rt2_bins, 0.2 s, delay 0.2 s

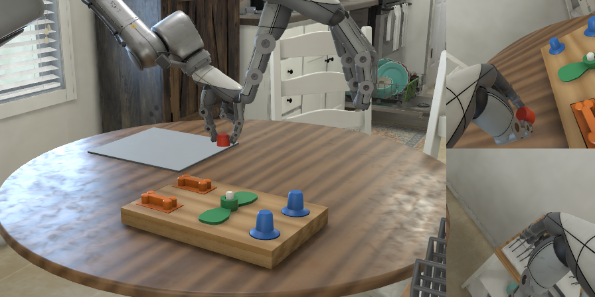R 562 -411 329, -1 0 -100, 87 -50 -1, 104, tips 9 -10 133, 25 112 135, 7 113 135, -11 113 131. L 681 137 119, -1 1 -100, -79 62 1, 12, tips 15 -30 134, 16 -69 135, 7 -49 67, -12 -46 60. Base. Camera 242 -993 470, 34 89 -30, 93 -36 -1

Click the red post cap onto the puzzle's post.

0 128 128 128 128 128 128 0 128 128 128 128 128 128 128 128 128 128 128 128 116 92 126 128 128 128 255 128 128 128 128 128 128 128 128 128 128 128 128 128 128 128
